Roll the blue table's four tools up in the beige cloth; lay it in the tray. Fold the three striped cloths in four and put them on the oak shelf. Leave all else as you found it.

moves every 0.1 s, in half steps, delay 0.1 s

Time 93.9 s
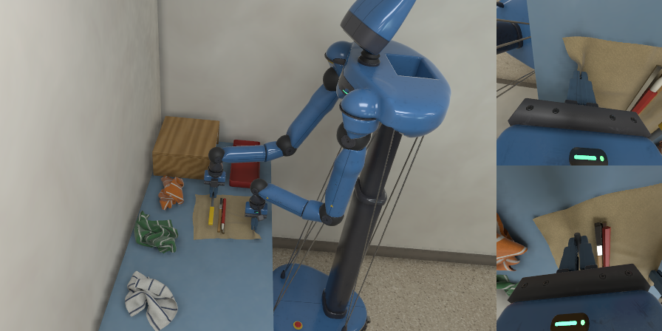C536 R489840652498600502600502498010e570775668 L535849612500600500400500506002e603784570

R529508500503502497497
R520508498501500498497
R512508499501500498497
R506508498501500498497
R504508499500500500497
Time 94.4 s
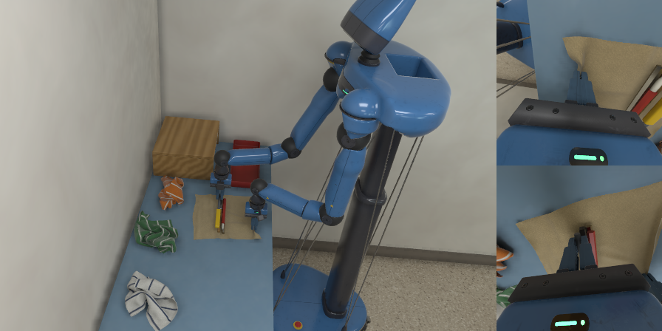C536 R495842652500600504600500497010e573776668 L535849612500600500400500506002e603784570

R502506499500500500497
R504502501500500500497
R504498501500500500497
R506500500500500500497
R506500498500500500497
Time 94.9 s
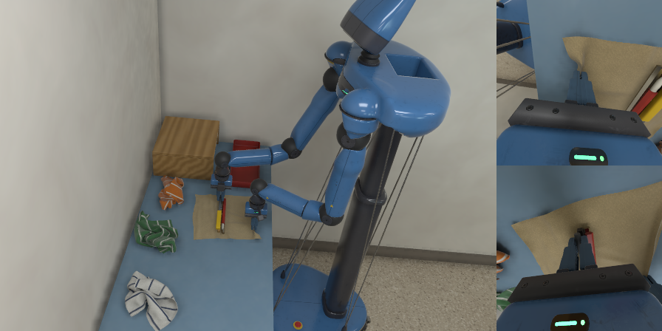C536 R496843652500600504600500497010e574776668 L535849612500600500400500506002e603784570

R504500499500500500497
R500500500500500500497
R500500500500500500497
R500498500500500500497
R502498501500500500497
R502500501500500500497
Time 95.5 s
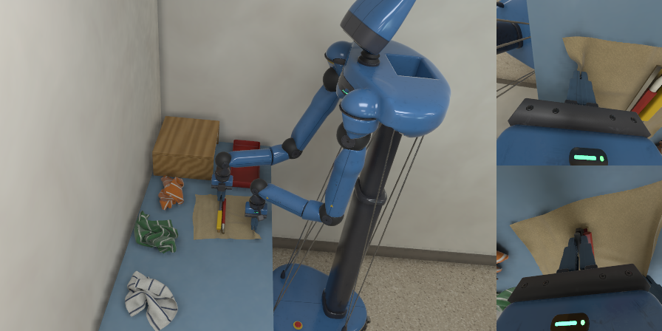C536 R497843652500600505600500497010e574777668 L535849612500600500400500506002e603784570

R502500499500500500506 L502500499500500500520
R500500500
R500500500
hold
hold
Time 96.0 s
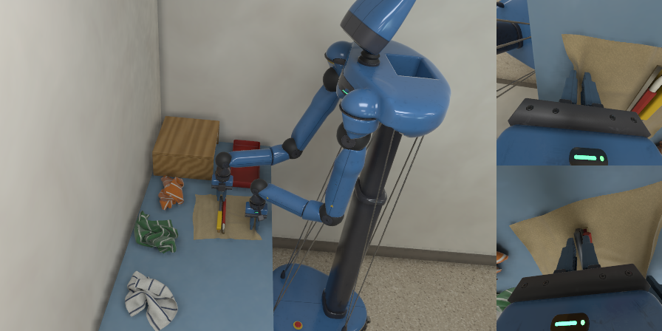C536 R497843652500600505600500497016e574777668 L535849612500600500400500506020e603784570

hold
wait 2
R500488500 L498484501
R500476500 L498470501
R500474500 L498468501
R499478498500500500504 L494470500500500500503
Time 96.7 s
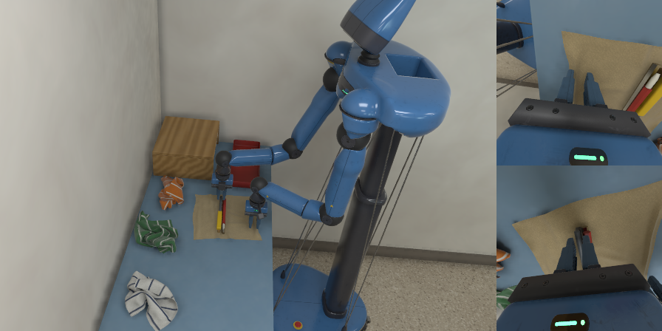C536 R497840652500600505600500497016e575777668 L534845612500600500400500506022e603784570

R493482498498500501500 L479472500
R487486498498502501507 L465474500500500500504
R480488495498502499500 L444474500
R473490493498502499509 L425476499499500498506
R466490491496502501500 L410478499
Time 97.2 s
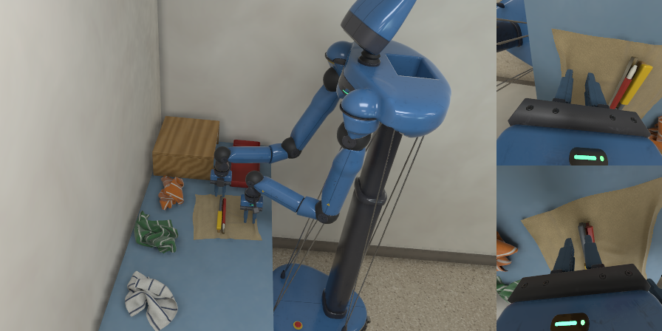C536 R495836651500600503600500496023e572776668 L527838612500600500400500506026e597784573

R466492491496500501503 L404480499
R467494493498500501500 L408484498
R469496493498502501500 L416488498
R471498494 L424494497
R474498495 L433498499499500502503
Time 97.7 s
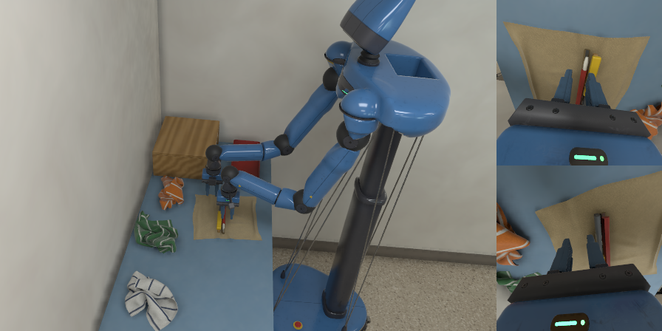C536 R485835649500600501600500495030e563771666 L502833611501600500400501506028e575779581

R474500495 L435502500
R474502495 L437504500
R474504495 L439506499
R472506496 L441508499
R472508496 L443510498
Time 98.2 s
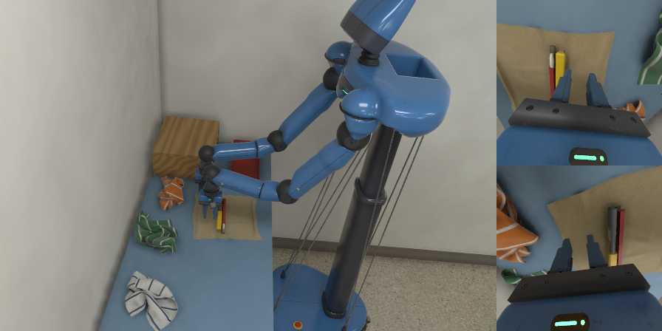C536 R477835648500600500600500494030e553763664 L482835611500600500400500506031e556769585

R476508497 L448512499
R487504498 L468508499
hold
hold
hold
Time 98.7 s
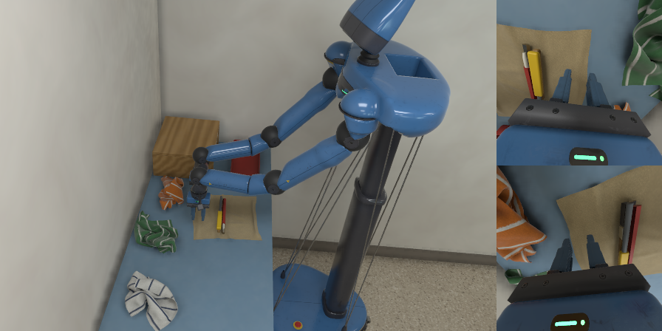C536 R472837647500600500600500494030e549760663 L473837610500600500400500506031e548763587

hold
R500502500 L500502500
R498510501e500510500 L500512500e500510500
R498524501e500526500 L500524500e500526500
R500534500e500536500 L500534500e500536500
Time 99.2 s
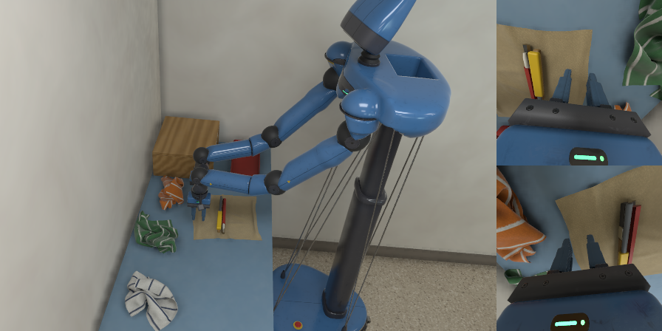C536 R473838647500600500600500494030e549760663 L473838610500600500400500506031e548764587

R500532500e500534500 L500530500e500534500
R500518500e500522500 L500518500e500522500
hold
R502500499
hold
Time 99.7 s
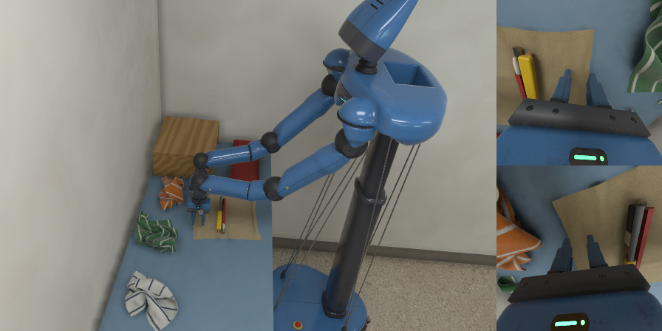C536 R472844647500600500600500494030e549767663 L473844610500600500400500506031e548771587

hold
hold
R498508501 L498508501
R498514501 L498516501
R498516501 L498518501
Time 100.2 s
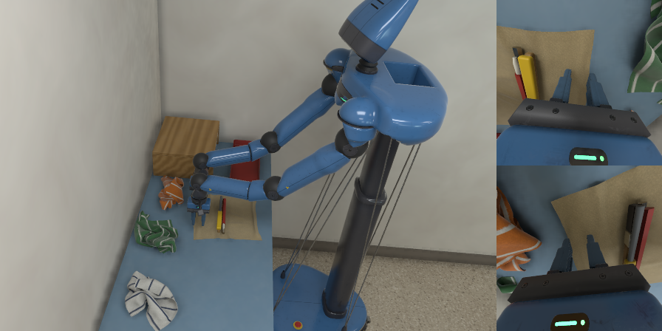C536 R472846647500600500600500494030e548766663 L473846610500600500400500506031e547770587

R498514501 L498516501502500499500
R498512501 L498512501
R500512500 L500512500
R502512499 L501512502
R500510500 L501510502
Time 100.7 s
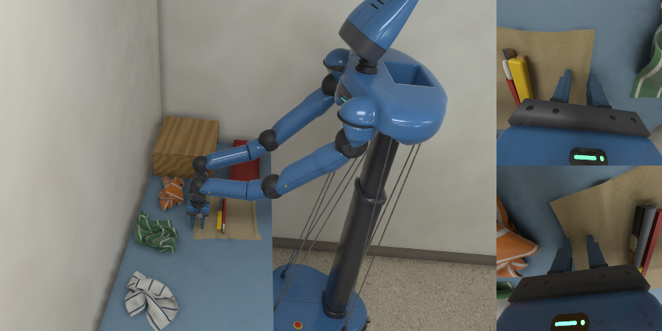C536 R472849647500600500600500494030e546764663 L472849610500600501400500506031e546768587

R500506500 L500504500500500500497
R500502500498500499500 L502504499500500500496
L500504500500500500509
R500502500500500500500
hold
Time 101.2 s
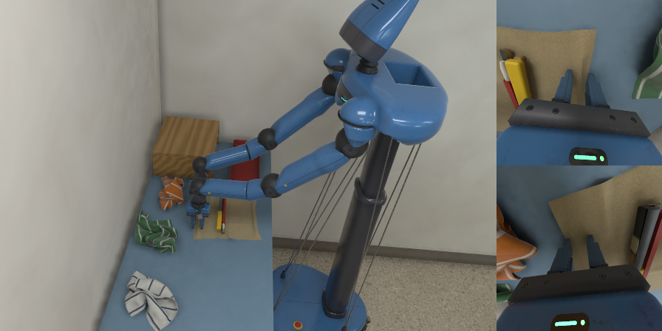C536 R472850647500600499600500494030e545763663 L472850611500600501400500506027e545768588

L502504499
hold
hold
R502502501500500500494 L504504499499500498494
R504502501
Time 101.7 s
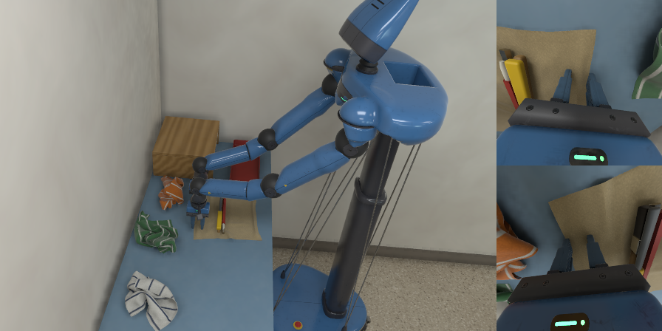C536 R472850647500600500600500494030e545763663 L472850611500600501400500506030e545768588

R504502501499500498493 L506504498500500500493
R504502499 L508504500
R506502498500500500493
R506502500 L506504498499500498493
R506502500500500500493 L508504498
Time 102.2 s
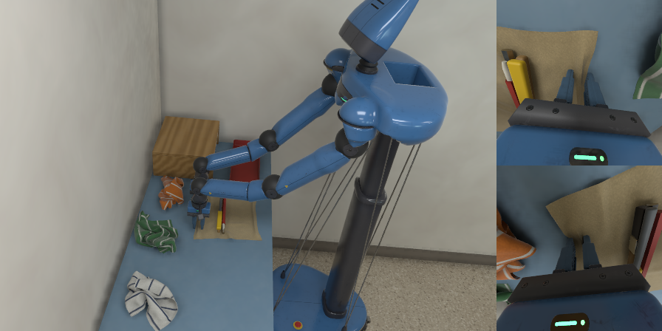C536 R473850647500600500600500494018e547766663 L473850611500600500400500506016e546769587

R504502501 L506504500499500498493
R504502501499500498496 L506504500
R504502499 L506504498500500500497
R504502499500500500497 L506504498
R506502500 L506504498
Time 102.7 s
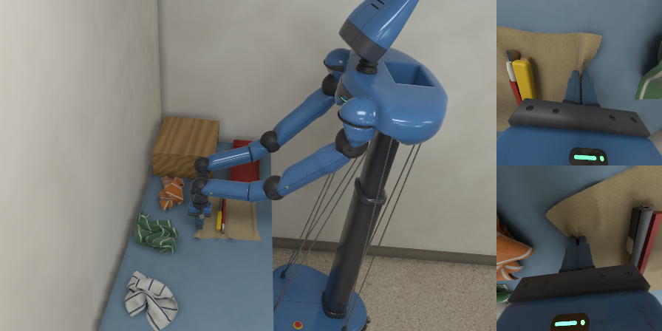C536 R474850647500600499600500494002e548766663 L474850611500600500400500506007e548770587

L506504498
L504504499499500498497
R500502500
hold
hold
L502504499500500500497
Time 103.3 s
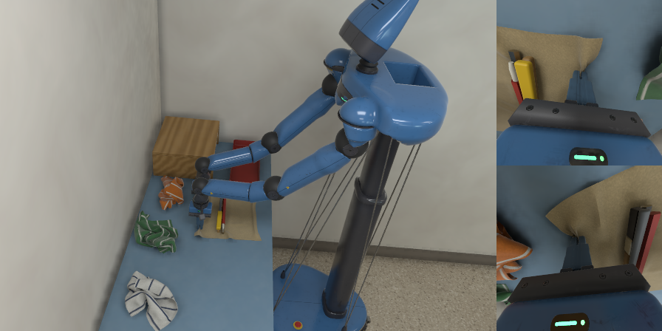C536 R475850647500600499600500494002e549767663 L475850611500600500400500506002e548770587

hold
hold
R502494499501500502500 L504496499501500502500
R504484501502500506500 L508486498500500506500
R508476500500500506500 L510478499500500506500
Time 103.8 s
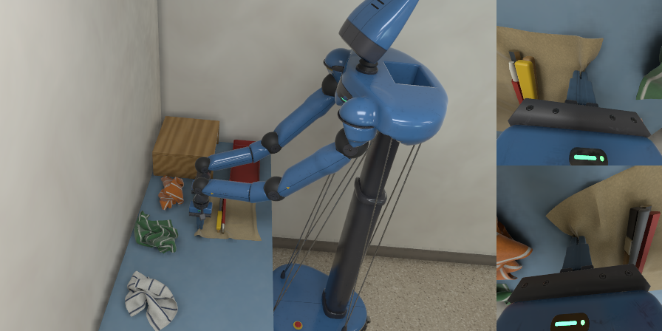C536 R475850647499600500600501494002e550768664 L475850611499600500400499505002e549771587

R514472498500500508500 L512474499500500506500
R516470499501500512500 L514472498501500512500
R519470501501500516500 L516472499501500518500
R523468500502500520500 L520472498500500521500
R529468498502500520500 L525472499500500521500
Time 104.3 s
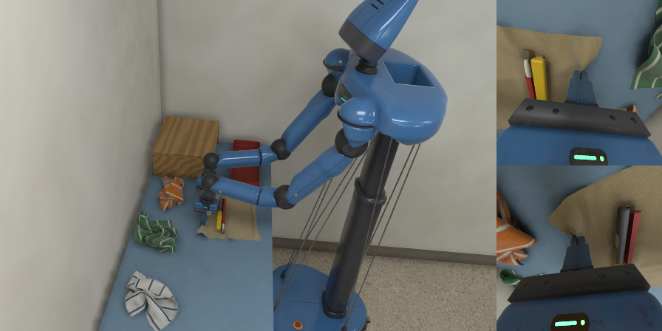C536 R478842647488599500599511494002e563778665 L478843610488599501401488505002e561780584

R533470499501500525500 L529474498501500525500
R535472498502500529500 L530476497502500527500
R537476499502500529500 L533480499502500529500
R539482499502500529500 L535484498503500530500
R541490498502500529500 L535492498502500529500
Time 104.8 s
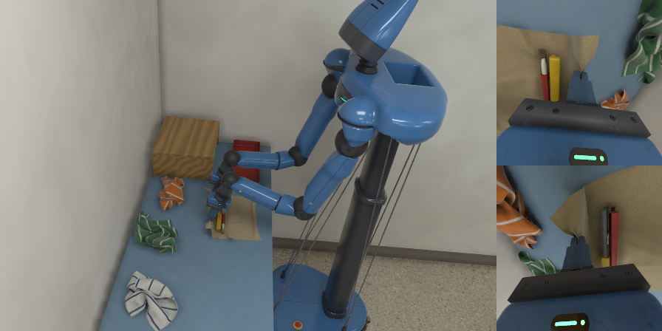C536 R489834646462593502593538495002e589789670 L487836610462593502408462505002e585789577

R539498497502500529500 L533498499502500527500
R537502498502500527500 L532502497500500527500
R535504498501500525500 L530502497501500525500
R523504500501500516500 L516502499501500516500
hold
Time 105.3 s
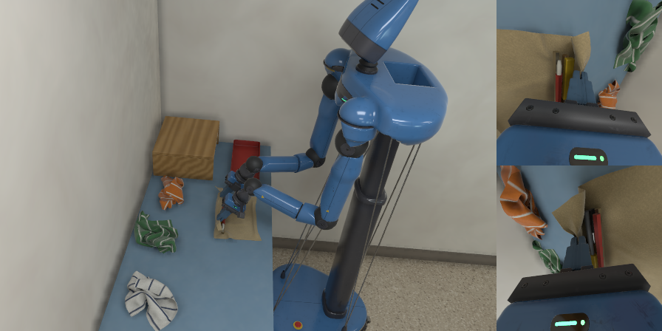C536 R499834646441581503581559496002e607792676 L496835609441581503419441504002e602792570

L500502500
hold
hold
hold
hold
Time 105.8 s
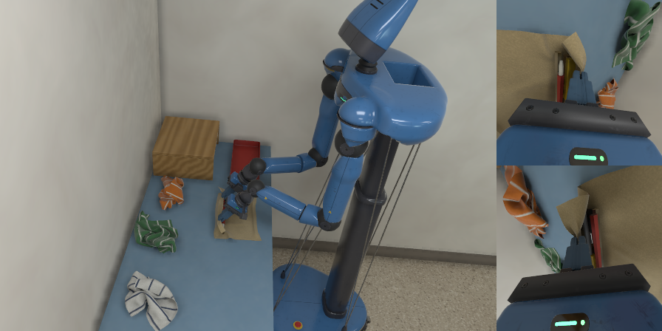C536 R499834646440580503580560496002e608792676 L496835609440580503420440504002e602792570

L500498500
hold
hold
hold
hold
